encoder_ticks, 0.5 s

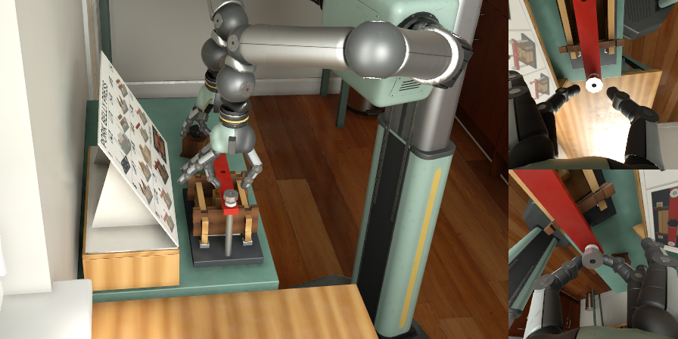R joints 116 12 -118 111 -71 22 -135, 431 -79 190, -9 -17 -98, 76 -65 5, 24, tips 0 -22 144, 23 77 145, 0 19 146, -23 78 145. L joints 116 32 -116 110 -72 16 139, 500 162 218, 0 0 -100, -89 45 0, 41, tips 0 30 145, 23 -101 131, 0 -28 147, -23 -102 129. Torso joints 765. Base. Camera 1033 1304 1078, -38 -74 -55, -91 42 6
3364,2185,710,3313,1243,2294,507,24,0,-22,144,23,77,145,0,19,146,-23,78,145,3369,2417,726,3302,1231,2234,3625,41,0,30,145,23,-101,131,0,-28,147,-23,-102,129,765,0,0,2048

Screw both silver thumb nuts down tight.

3362,2185,709,3312,1243,2291,507,9,0,-8,140,23,77,145,0,-2,137,-23,78,145,3369,2417,726,3301,1231,2234,3625,41,0,30,145,23,-103,129,0,-28,147,-23,-102,129,765,0,0,2048
